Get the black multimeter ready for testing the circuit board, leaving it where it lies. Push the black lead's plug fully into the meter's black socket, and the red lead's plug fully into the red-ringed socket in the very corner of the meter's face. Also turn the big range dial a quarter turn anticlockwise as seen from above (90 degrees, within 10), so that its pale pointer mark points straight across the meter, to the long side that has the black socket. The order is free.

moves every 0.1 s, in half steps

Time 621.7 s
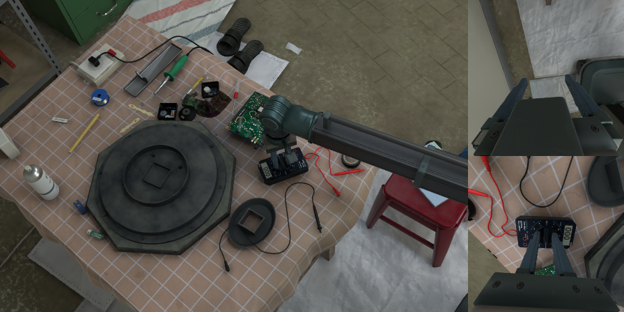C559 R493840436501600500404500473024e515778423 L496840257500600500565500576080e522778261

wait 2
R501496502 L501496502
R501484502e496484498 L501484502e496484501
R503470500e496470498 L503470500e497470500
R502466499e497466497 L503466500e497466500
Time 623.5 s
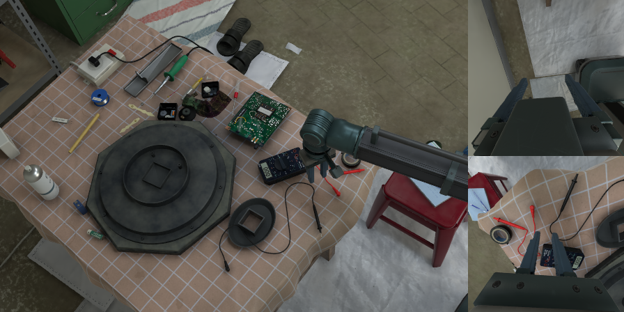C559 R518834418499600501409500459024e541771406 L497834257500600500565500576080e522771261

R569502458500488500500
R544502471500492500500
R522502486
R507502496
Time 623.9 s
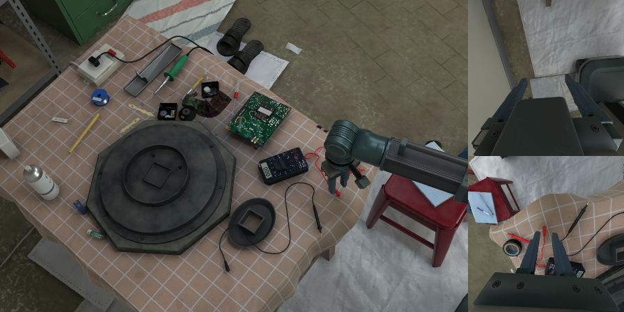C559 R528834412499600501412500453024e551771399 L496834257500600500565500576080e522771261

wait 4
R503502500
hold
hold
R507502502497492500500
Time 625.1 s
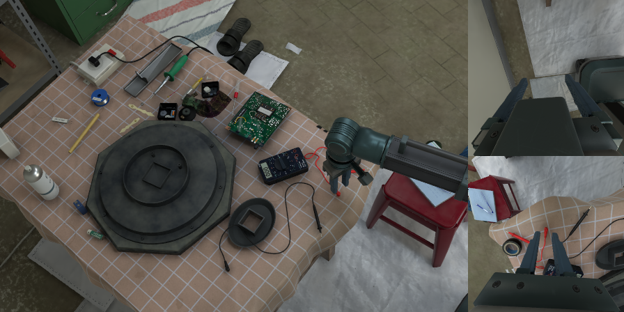C559 R529834412500600499415500447024e551771401 L496834257500600500565500576080e522771261

hold
hold
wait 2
R503512500e496510501 L501510502e497510500
R503528500e496526501 L501528502e497526500
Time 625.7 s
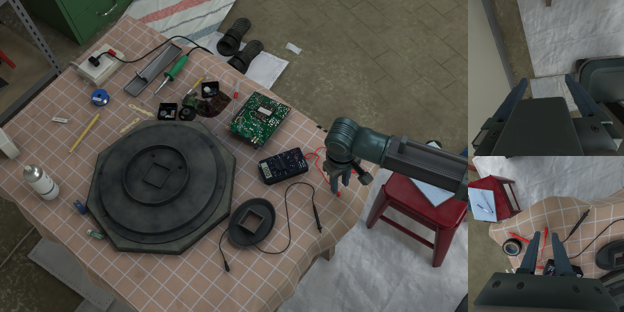C559 R529834412501600499415500447024e551772401 L496834257500600500565500576080e522772261

R501544502e496540501 L503542500e497540500
R501548502e496546501 L503548500e497546500
R502540499e496538501 L502540499e497538500
R502524499e497522500 L500524500e496522498
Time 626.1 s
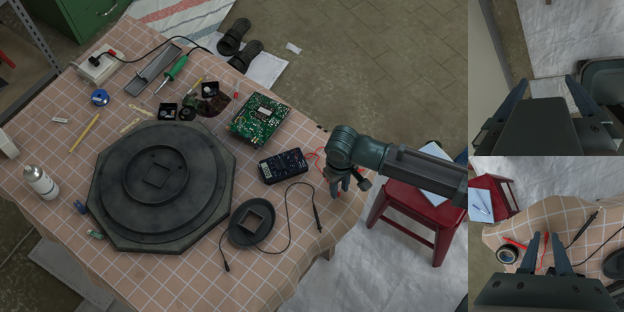C559 R529842412501600499415500447024e551781401 L497842257500600500565500576080e522781261

hold
L503500500
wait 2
R503502500500500500476
hold
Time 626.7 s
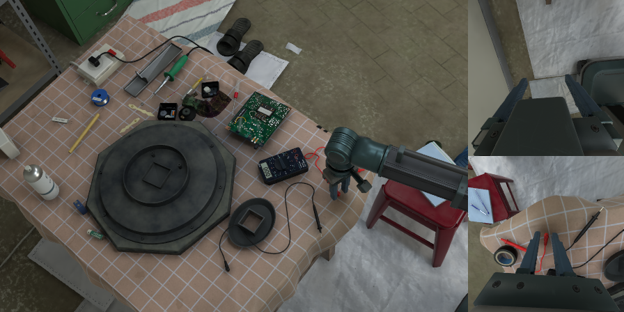C559 R529844412501600499415500447024e551782401 L497844257500600500565500576080e522782261

hold
hold
hold
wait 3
R501500502 L501500502
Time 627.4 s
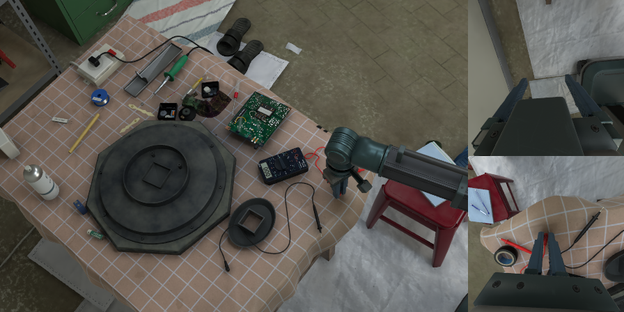C559 R529844412501600499415500447009e551782401 L497844257500600500565500576080e522782261

R501490502e496488501 L501490502e497488500
R500474500e496472501 L502472499e497472500
R502460499e497460500 L502460499e497460500
R502458499e497456500 L503456500e497456500
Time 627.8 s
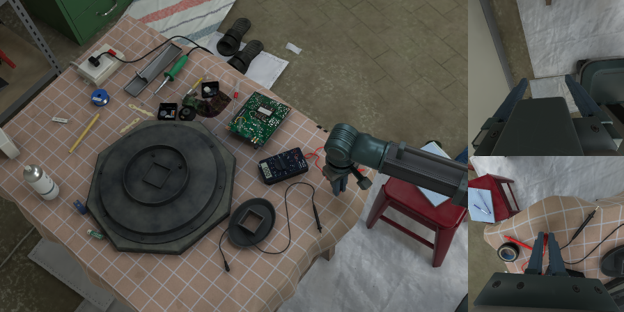C559 R529839412501600499415500447009e551776401 L496839257500600500565500576080e522776261

R503466500e498462501 L501464502e497462500
R503480500e498478501 L501480502e497478500
hold
hold
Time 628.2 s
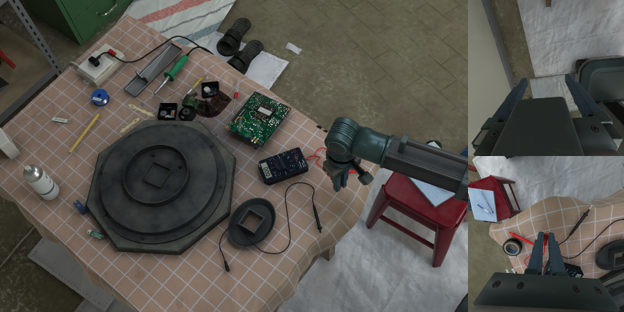C559 R529834412501600499415500447009e551771401 L496834257500600500565500576080e522771261

R481504505500522500500
R461502512498546501500
R444502524497568500500 L502502499
R439502533497582500500
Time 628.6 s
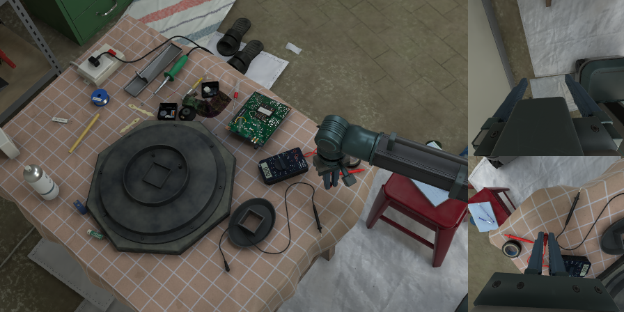C559 R522834415500600498403500474009e544771404 L496834257500600500565500576080e522771261

R438502541499590498500
R443502548500594500500
R451502557500596500500
R459502563499596498500
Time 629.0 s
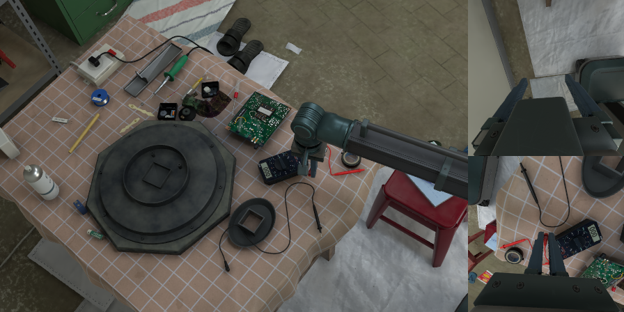C559 R509834425500600498408501540009e532771414 L496834257500600500565500576080e522771261

R464502572497598500500
R469502575499596498500
R478502571499584498500
R486502558499566498500
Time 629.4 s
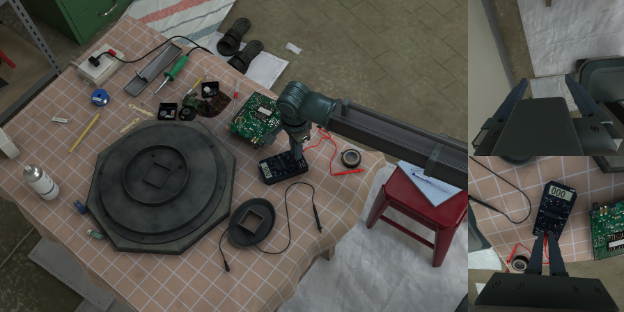C559 R502834440499600497454503589009e525771429 L496834257500600500565500576080e522771261

R495500538499544498500
R500502521500524500500
R501502510500510500500
R501502504500504500500
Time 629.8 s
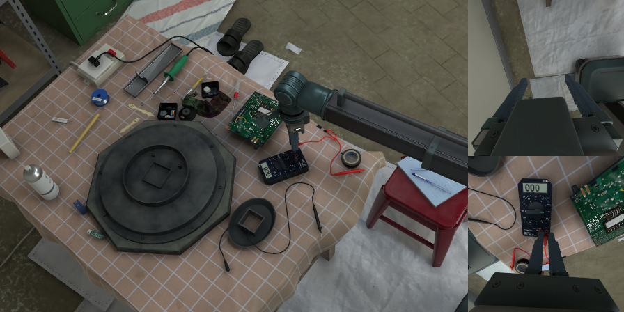C559 R501834446499600496475503597009e524771434 L496834257500600500565500576080e522771261

R501502502500502500500
R503500500
hold
hold
R503500500
hold
hold
R503500500
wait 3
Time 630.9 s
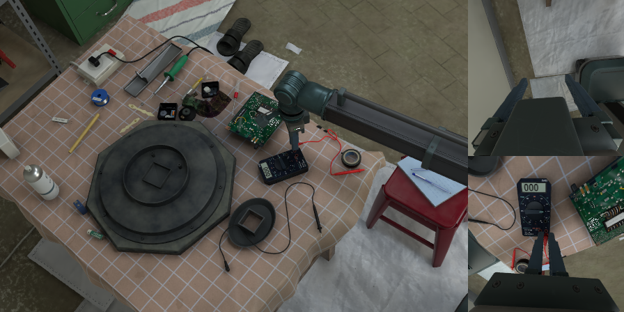C559 R502834446499600496476503597009e524772434 L496834257500600500565500576080e522772261

R502510499e496508501 L503508500e497508500
R502522499e496522501 L503522500e497522500
R503534500e496534501 L501534502e496534501
R503534500e496532501 L501532502e496532501
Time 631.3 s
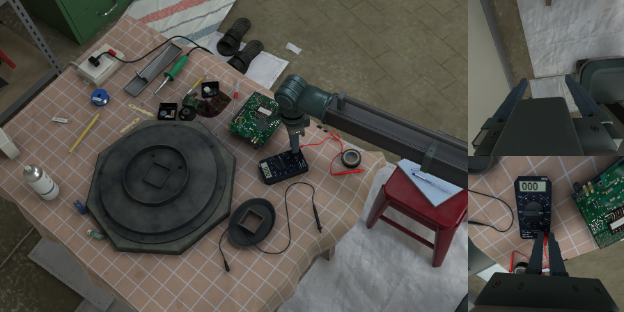C559 R502838446499600496476503597009e524775434 L497838257500600500565500576080e522775261

R503520500e496520501 L503520500e497520500
hold
hold
hold
R503500500 L500500500
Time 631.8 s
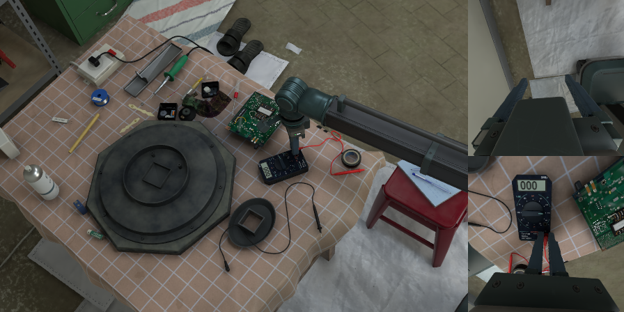C559 R502840446499600496476503597009e524778434 L497840257500600500565500576080e522778261

R503498500 L500496500
R503496500
hold
hold
R500500500500500500510
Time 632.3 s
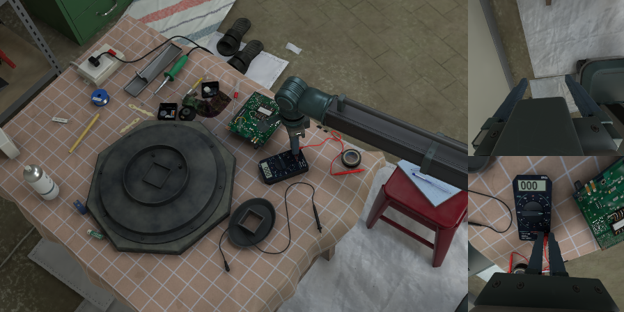C559 R502839446499600496476503597009e524777434 L496840257500600500565500576080e522777261

R500500500500500500504
hold
hold
R503500500
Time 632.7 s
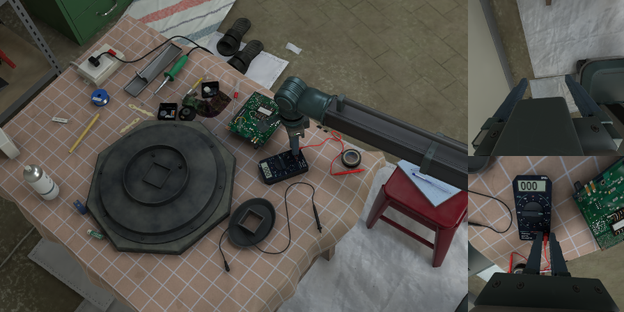C559 R502839446499600496476503597013e523777434 L496839257500600500565500576080e522777261

hold
hold
R501494502e496494501 L503494500e497494500
R501484502e496482501 L503484500e497482500
R503472500e496472501 L501472502e496472501
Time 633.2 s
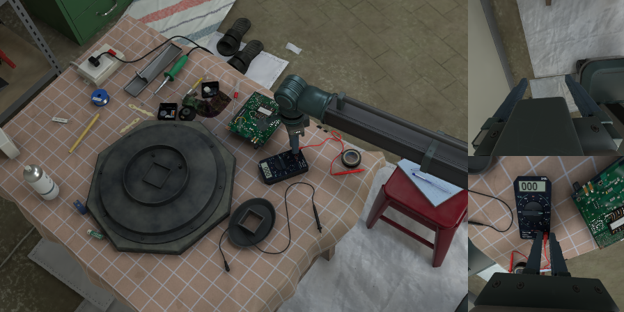C559 R502837446499600496476503597013e524776434 L497837257500600500565500576080e522776261

R502470499e496468501 L500470500e496468501
R502480499e496478501 L502480499e497478500
hold
hold
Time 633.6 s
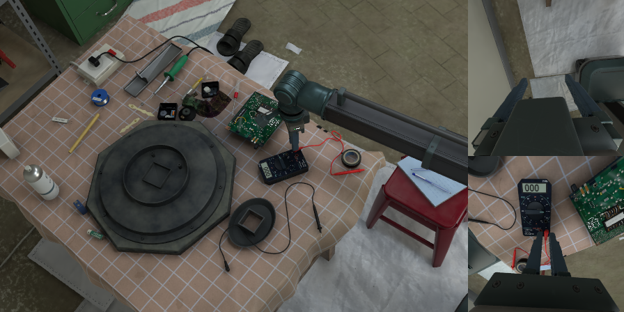C559 R502833446499600496476503597013e524771434 L496834257500600500565500576080e522771261

R500502497500498500511
R487502475501486502500
R472500448500472503500
R457500421501458504500
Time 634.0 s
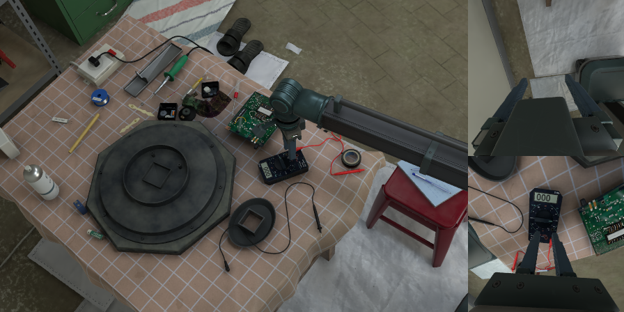C559 R497834438499600496462503593024e521771429 L496834257500600500565500576080e522771261

R447500406504448505500
R442500397504442505500
R444500396504442505500
R445500397504444505500
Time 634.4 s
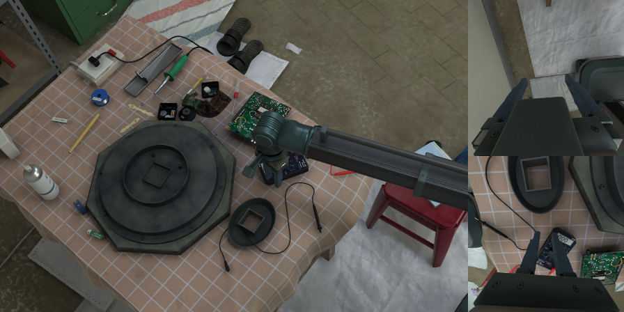C559 R485834417497600499428499569024e512771410 L496834257500600500565500576080e522771261

R444500396504442505500
R442500397503444503500
R441500396503444503500
R442500397504444505500
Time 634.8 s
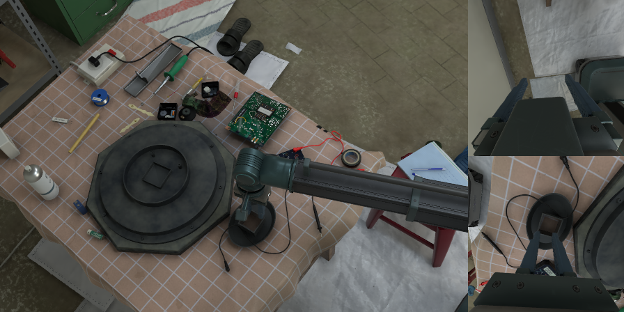C559 R472834395495600500406496534024e501771390 L496834257500600500565500576080e522771261

R443500399504444505500
R442500397504444505500
R445500400505446503500
R452500412505452503500
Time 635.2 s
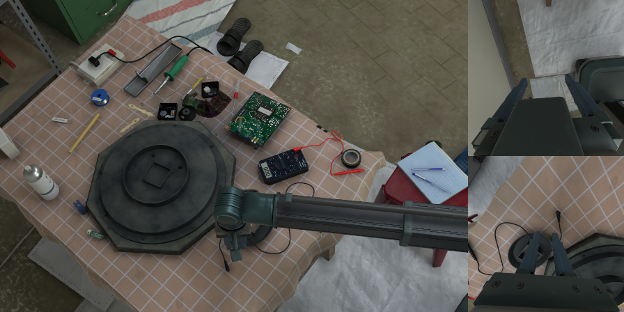C559 R461834376493600501400493498024e491771370 L496834257500600500565500576080e522771261

R462500430504462502500
R477500457501476502500
R489500478501488502500
L501500502
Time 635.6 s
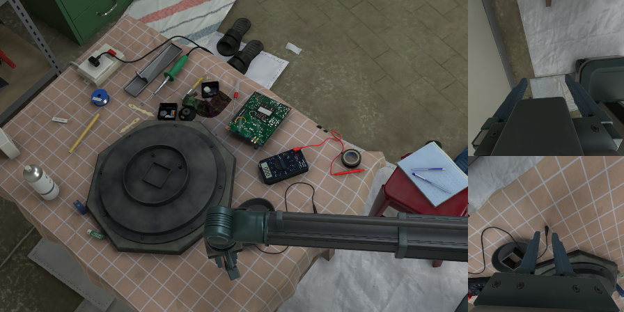C559 R455834365492600502403492478024e486771361 L496834257500600500565500576080e522771261

hold
hold
hold
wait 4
R499498498490490503500
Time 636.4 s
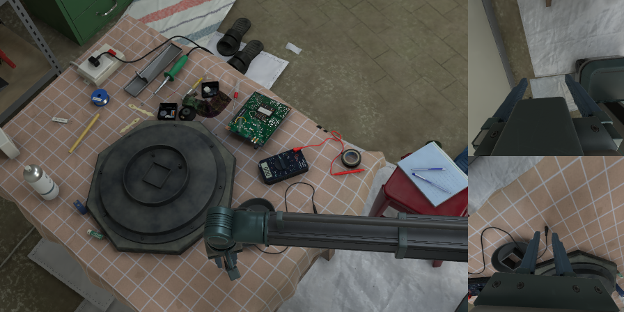C559 R455834365492600501403492478024e486771361 L496834257500600500565500576080e522771261

R496498498484482506500
R496498501487486506500
R499498498494494502500
hold
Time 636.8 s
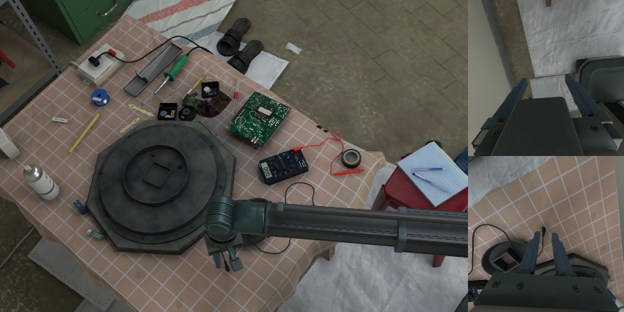C559 R454833365489599492405487470024e486771366 L496834257500600500565500576080e522771261

R502500499
hold
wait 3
R503504500 L503506500
R503518500e497518500 L503518500e497518500
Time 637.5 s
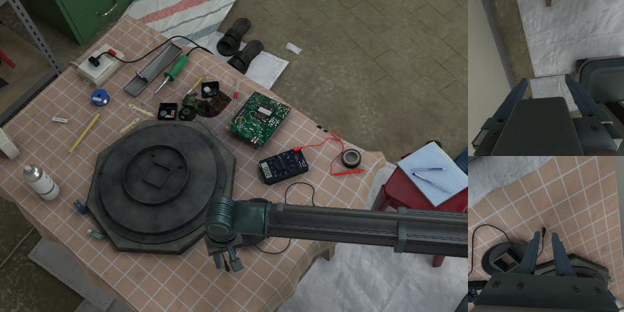C559 R454834365489599492405487470024e486771365 L496834257500600500565500576080e522771261

R501534502e496534501 L503536500e497534500
R501546502e496544501 L502546499e496544498
R502544499e497544500 L500546500e496544498
R502532499e497534500 L501534502e496534501
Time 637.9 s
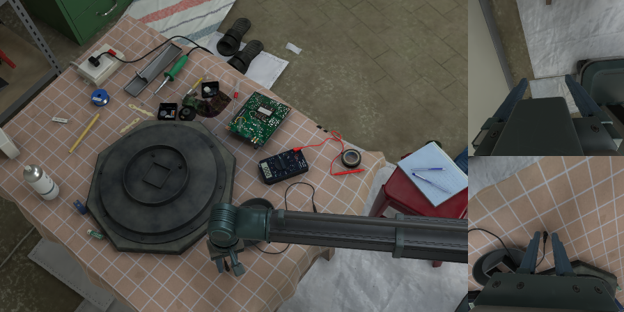C559 R454843365489599492405487470024e486780366 L496843257500600500565500576080e522780261

R502516499e497516500 Le497516500
Re497504500 L503504500
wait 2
R501498502500500500476
hold
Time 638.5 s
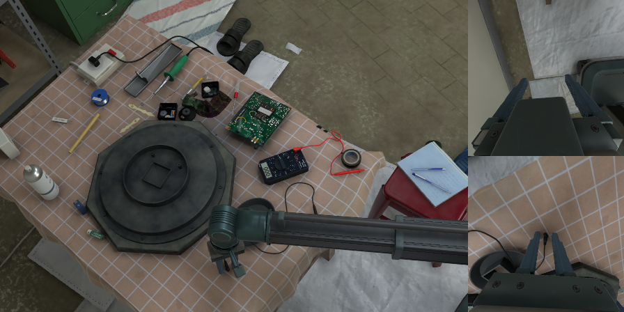C559 R454844365489599492405487470024e486782365 L496844257500600500565500576080e522782261

hold
hold
hold
R502500499
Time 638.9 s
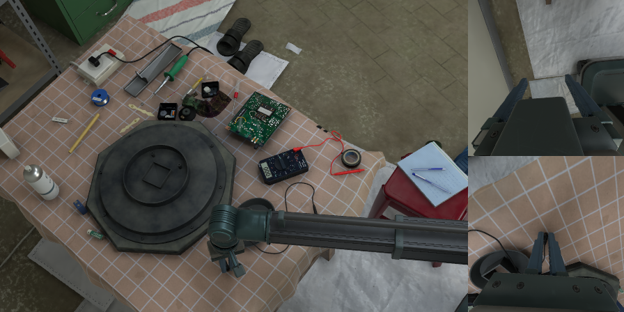C559 R454844365489599492405488470009e486782366 L497844257500600500565500576080e522782261

hold
hold
R503494500 L502496499
R503482500e497482500 L502482499e497482500
R503464500e498466501 L503466500e497466500
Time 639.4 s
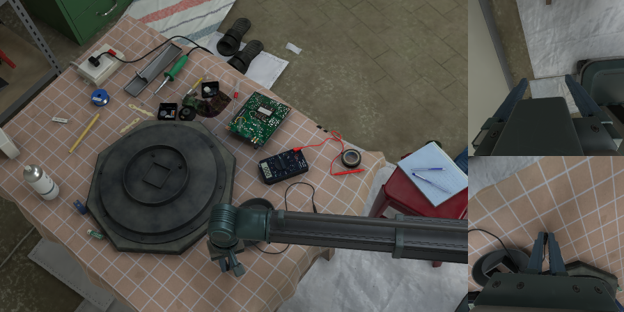C559 R454841365489599492405488470009e486780365 L496842257500600500565500576080e522780261

R500454500e497458500 L501456502e497458500
R500454500e496456501 L501456502e496456501
R501466502e497466500 L501468502e497466500
R503484500e497484500 L503484500e497484500
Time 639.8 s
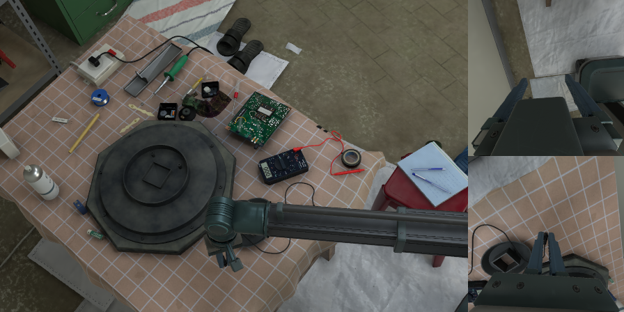C559 R454833365489599492405488470009e486772366 L496833257500600500565500576080e522772261

hold
hold
hold
hold
R525500492501480502500
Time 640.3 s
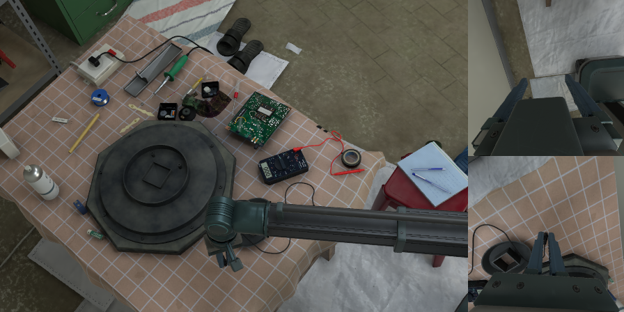C559 R454833365489599492405488470009e486771365 L497834257500600500565500576080e522771261

R550500484504458502500
R569500479507440505500
R577500480508430504500
R581500484507424502500
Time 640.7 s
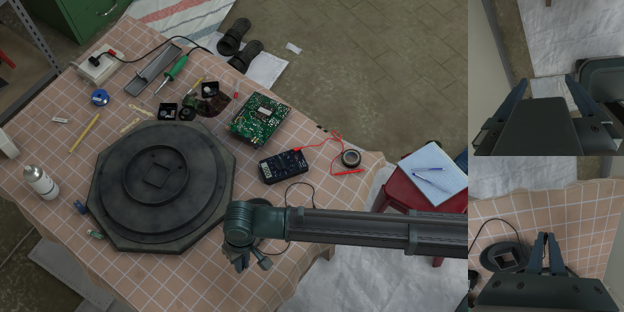C559 R467833361490599492425488435009e498771362 L497834257500600500565500576080e522771261

R579502491507422502500
R572502499507424502500
R568502506507424502500
R560502512506426500500
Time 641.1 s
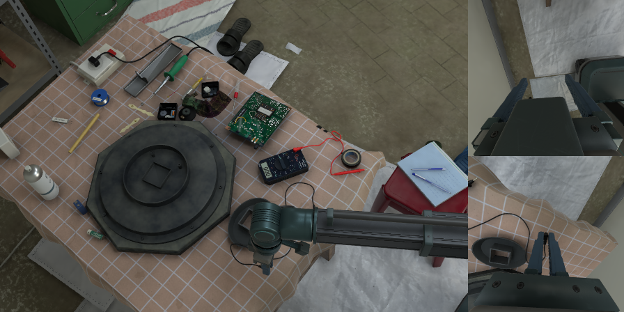C559 R482833360494600493472491405009e511771361 L497834257500600500565500576080e522771261

R557502518506426500500
R552502524504428502500
R548502533504428502500
R543502542504428502500
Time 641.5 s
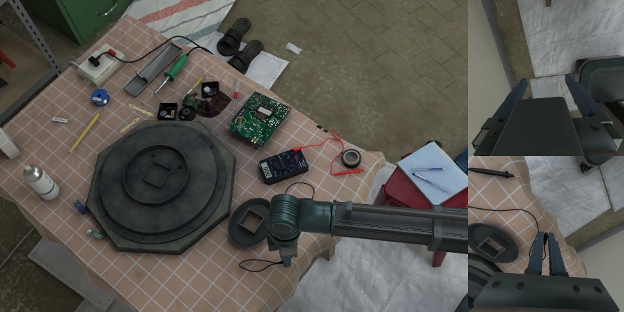C559 R493833365497600493525494403009e520771365 L497834257500600500565500576080e522771261

R537502544503432500500
R534502553503432500500
R529502559503432500500
R523502567503434500500
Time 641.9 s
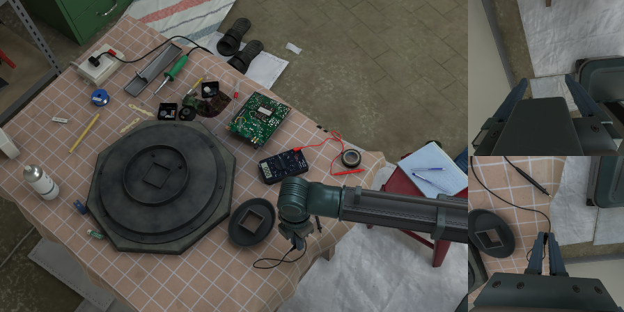C559 R499833374499600494564496423009e525771373 L497834257500600500565500576080e522771261

R518502574503434500500
R514502579500434500500
R510502586500436500500
R505502595500436500500
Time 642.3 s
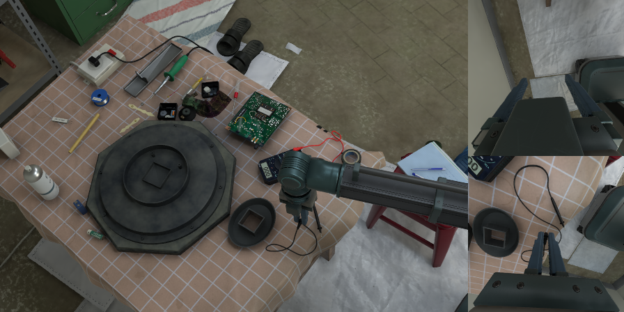C559 R503833390502600495592496462009e525771388 L497834257500600500565500576080e522771261

R500502599500436500500
R494502607500436500500
R490502613500438500500
R485502622500436500500
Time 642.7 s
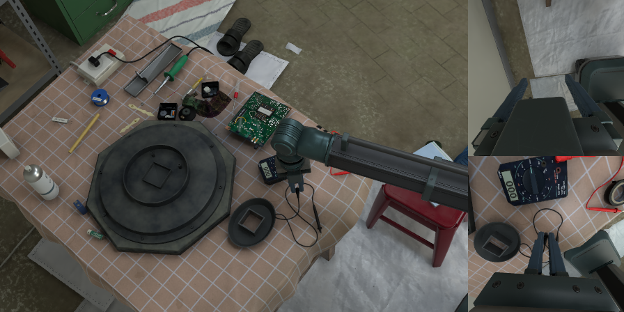C559 R502833412505600496600495507009e521771407 L497834257500600500565500576080e522771261

R482500622500438500500
R482500609499448498500
R484500589499460498500
R488500560500472500500
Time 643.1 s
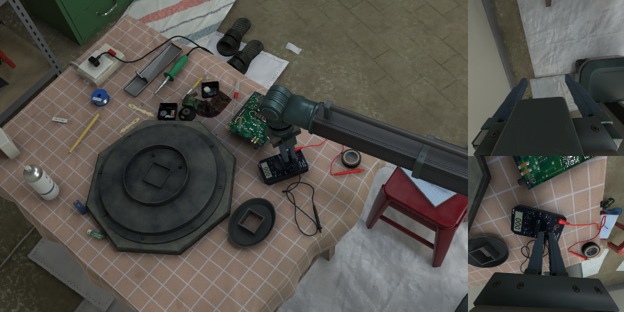C559 R498833437508600497588495546009e515771428 L497834257500600500565500576080e522771261

R496500532500486500500
R499500514501494502500
hold
R501500502500498500500
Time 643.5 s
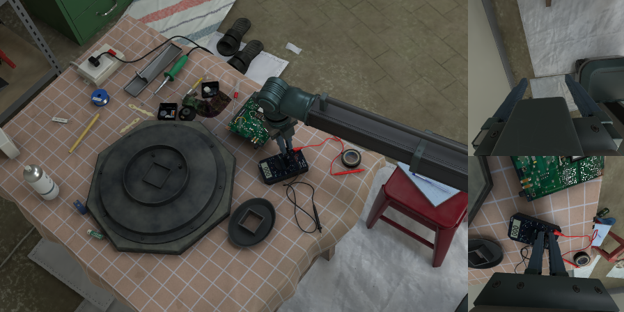C559 R496833443508600498583495555009e514771431 L497834257500600500565500576080e522771261

hold
hold
hold
R501500502
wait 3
R501506502 L502506499
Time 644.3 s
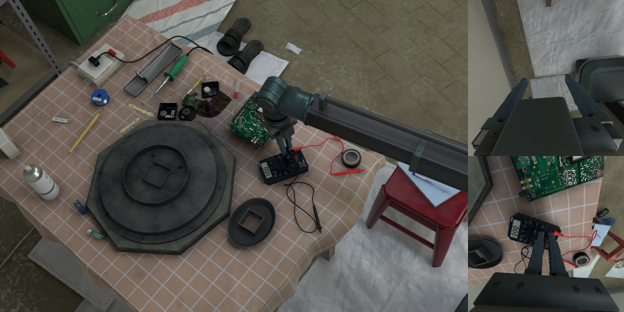C559 R496833443508600498583494556009e513771432 L497834257500600500565500576080e522771261

R501518502e497516503 L502518499e496516501
R502532499e497530503 L501532502e496530501
R502536499e498534501 L501536502e496534501
R502528499e497526503 L503528500e497526500
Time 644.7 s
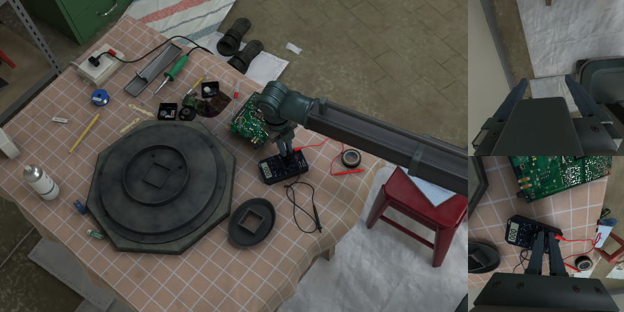C559 R496839443508600498583495556009e513776432 L496839257500600500565500576080e522776261

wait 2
R501502502
hold
L500502500
hold
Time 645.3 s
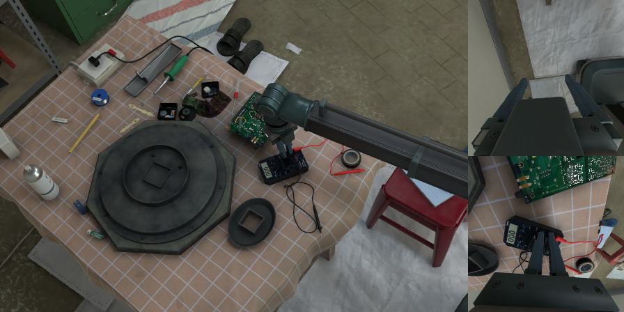C559 R496840443508600498583495556009e513778432 L496840257500600500565500576080e522778261

R501498502 L501498502
R501496502 L503496500
L503496500
hold
hold
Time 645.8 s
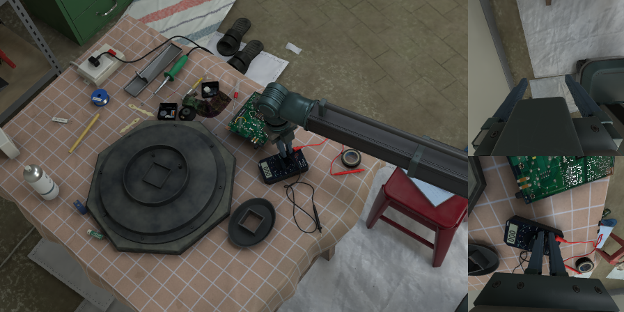C559 R496839444508600498583495556009e513777432 L497840257500600500565500576080e522777261

R503500500498500501510
R503500500498500501504
hold
hold
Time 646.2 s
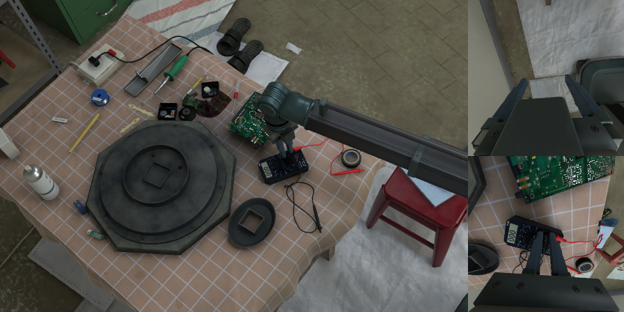C559 R496839444507600497583495556018e514777432 L497840257500600500565500576080e522777261

hold
hold
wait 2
R502496499 L502496499
R502484499e496482498 L502484499e496482501
